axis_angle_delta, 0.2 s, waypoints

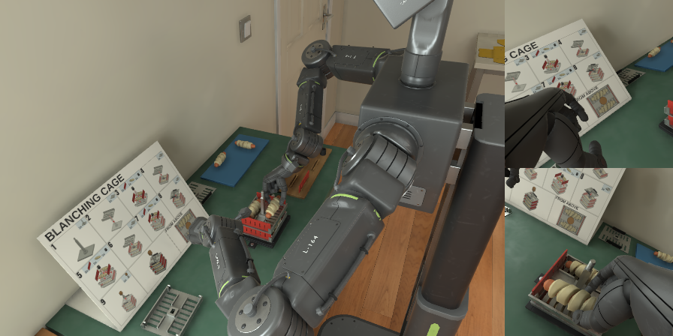R 365 -16 106, -17 31 -94, 98 0 -17, 14, tips 12 20 104, 13 56 105, 6 37 53, -9 35 47, -18 35 43. L 448 203 132, 7 -36 -93, -97 18 -14, 19, tips 14 -18 91, 14 -61 92, 5 -37 62, -8 -34 55, -18 -33 50. Base. Camera 15 759 855, 38 -71 -59, -90 -44 -5

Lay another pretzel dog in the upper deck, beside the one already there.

right position: 0.2 0.0 -1.3; rotation: -0.55 -0.40 -0.73 0.4; gripper: 0.0; thumb: 0.2 1.0 -0.2; index: 0.1 -0.9 -0.2; middle: 0.0 0.0 0.0; ring: 0.0 0.1 -0.1; little: 0.0 0.0 0.0
left position: 0.0 0.0 0.0; thumb: 0.0 0.0 0.0; index: 0.0 0.0 0.0; middle: 0.0 0.0 0.0; ring: 0.0 0.0 0.0; little: 0.0 0.0 0.0
base: 0.0 0.0 0.0
